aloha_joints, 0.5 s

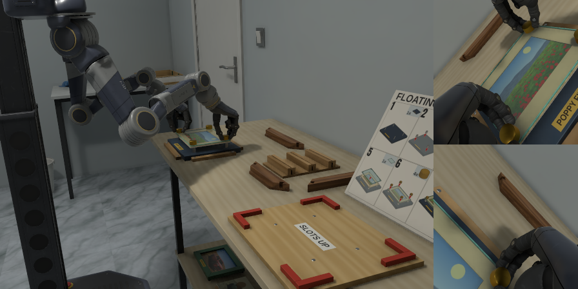R joints 31 36 -63 87 19 -69 23, 552 -97 61, -1 0 -100, 97 23 -1, 17, tips 14 31 124, 23 64 125, 6 62 125, -10 40 63, -21 40 56. L joints 62 10 -84 111 7 -76 5, 428 86 61, -1 1 -100, -94 35 1, 19, tips 16 -31 124, 23 -64 125, 6 -64 125, -10 -40 62, -21 -40 56. Torso joints 635. Base. Camera 46 -1469 463, 31 91 -28, 94 -34 -5
[1.082, 0.170, -1.470, 1.945, 0.121, -1.319, 0.090, 0.19, 0.016, -0.031, 0.124, 0.023, -0.064, 0.125, 0.006, -0.064, 0.125, -0.010, -0.040, 0.062, -0.021, -0.040, 0.056, 0.539, 0.624, -1.098, 1.521, 0.327, -1.205, 0.395, 0.18, 0.014, 0.031, 0.124, 0.023, 0.064, 0.125, 0.006, 0.062, 0.125, -0.010, 0.040, 0.063, -0.021, 0.040, 0.056, 0.635, 0.000, 0.000, 0.000]

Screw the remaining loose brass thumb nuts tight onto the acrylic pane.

[0.869, 0.675, -1.329, 1.617, 1.171, -1.357, -0.909, 0.03, 0.016, -0.050, 0.116, 0.022, -0.054, 0.122, 0.006, -0.053, 0.121, -0.010, -0.041, 0.058, -0.021, -0.040, 0.052, 0.050, 0.709, -0.874, 1.272, -0.127, -1.748, 1.515, 0.02, 0.018, 0.054, 0.116, 0.022, 0.051, 0.121, 0.006, 0.052, 0.121, -0.010, 0.041, 0.058, -0.021, 0.041, 0.052, 0.635, 0.000, 0.000, 0.000]
